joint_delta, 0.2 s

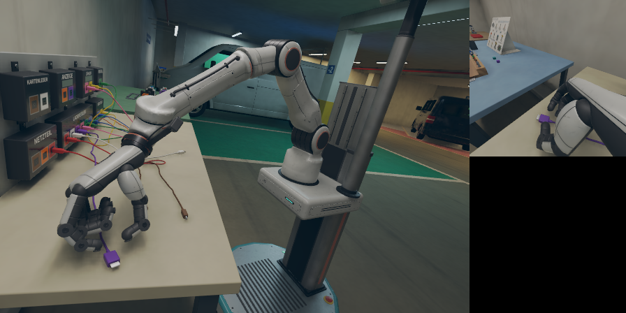R joints -8 41 83 -109 -38 149, 774 271 875, -13 51 -85, 97 23 -1, 17, tips 24 39 155, 25 93 157, 8 61 105, -14 58 94, -31 56 85. Torso joints 448. Base. Camera 809 677 1210, -50 -81 -31, -86 47 18

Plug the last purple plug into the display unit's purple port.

R494516499521517471499t500501500i500499500m500500500r500500500l500500500 B500500500
